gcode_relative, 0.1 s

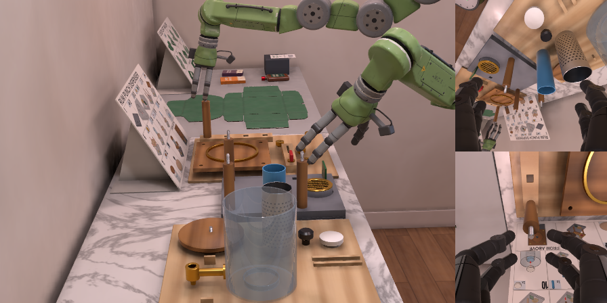R 697 -457 178, 21 -3 -98, 17 98 0, 42, tips 18 -29 147, 18 29 147, -18 28 147, -18 -29 147. L 512 272 242, 33 -47 -82, 82 57 0, 126, tips 18 74 146, 18 -74 147, -18 -74 147, -18 74 146. Base. Camera 914 1474 697, -14 -93 -35, -99 17 -4

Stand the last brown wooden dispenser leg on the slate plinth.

T1 G91 G1 X0.6 Y0.0 Z-9.7 A0.0 B0.0 C0.0 S42.6
